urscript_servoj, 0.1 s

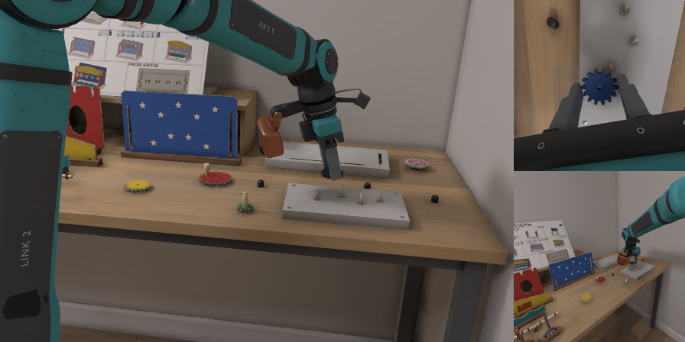R joints 20 7 104 -12 59 -132, 694 -269 853, 12 -23 -97, -89 -46 0, 45. Camera -252 -441 1210, 88 31 -36, 34 -94 2
servoj([0.3450, 0.1156, 1.8202, -0.2072, 1.0221, -2.3025])
rq_move(151)

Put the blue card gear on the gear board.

servoj([0.3756, 0.1187, 1.8246, -0.2060, 1.0146, -2.3077])
rq_move(169)
